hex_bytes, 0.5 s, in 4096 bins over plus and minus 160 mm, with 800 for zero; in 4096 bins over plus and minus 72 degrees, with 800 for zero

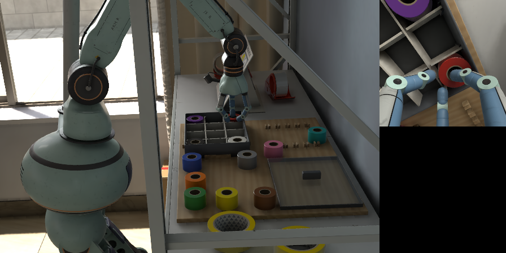R 107 673 1667, -2 100 9, 86 -3 51, 26, tips 0 -21 146, 19 11 146, -17 10 145. Base. Camera 736, -2 39 92, 100 5 0

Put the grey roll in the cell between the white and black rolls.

81780C704800800800CBE8008008008008008008237EC7FC800800800
